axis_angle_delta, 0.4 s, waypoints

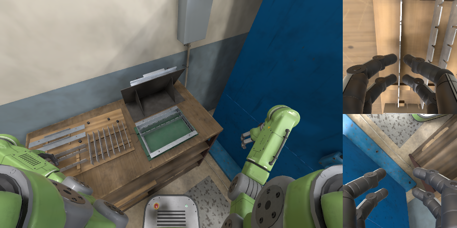R 384 -410 107, 0 0 -100, 22 97 0, 40, tips 18 -28 146, 18 28 147, -18 28 147, -18 -28 147. L 272 589 80, 0 0 -100, 90 44 0, 8, tips 19 12 146, 18 -12 146, -18 -12 146, -18 12 146. Base. Head 0 53. Camera 97 9 761, 60 0 -80, 0 -100 1

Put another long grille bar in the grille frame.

right position: 0.0 0.1 0.0; gripper: 4.0; thumb: 0.0 0.0 0.0; index: 0.0 0.0 0.0; middle: 0.0 0.0 0.0; ring: 0.0 0.0 0.0
left position: -0.1 0.0 -4.0; gripper: 0.8; thumb: 0.0 0.0 0.0; index: 0.0 0.1 0.0; middle: 0.0 0.0 0.0; ring: 0.0 0.0 0.0
base: 0.0 0.0 0.0
